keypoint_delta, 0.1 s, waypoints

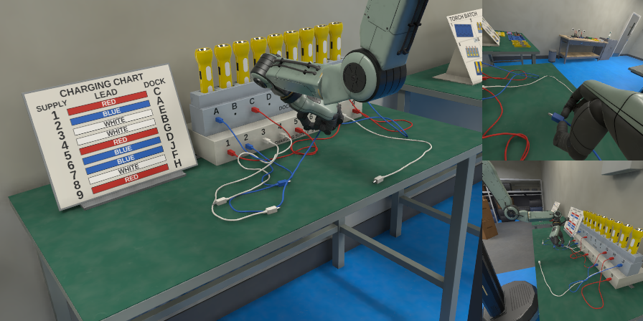R 192 494 1304, 9 91 41, 98 0 -21, 1, tips 23 41 128, 25 68 130, 8 54 74, -14 52 67. Base. Camera 599, -3 40 92, 100 7 0

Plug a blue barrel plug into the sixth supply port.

R500499500506501499497501501t503509496i502492495m500500501r500500500 B504500500
